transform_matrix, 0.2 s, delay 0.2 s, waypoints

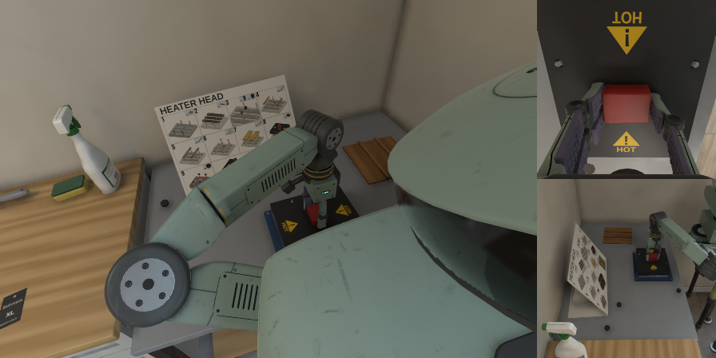R 485 13 932, 0 0 -100, -100 0 0, 50. Base. Camera 106 176 1459, 71 -10 -69, -25 -96 -11
matrix: 0.000 -1.000 0.002 0.485 -1.000 0.000 -0.001 0.013 0.001 -0.002 -1.000 0.932; gripper: 0.050
base: 0.000 0.000 0.000

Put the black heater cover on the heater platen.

matrix: 0.000 -1.000 -0.005 0.485 -1.000 0.000 0.002 0.013 -0.002 0.005 -1.000 0.930; gripper: 0.060
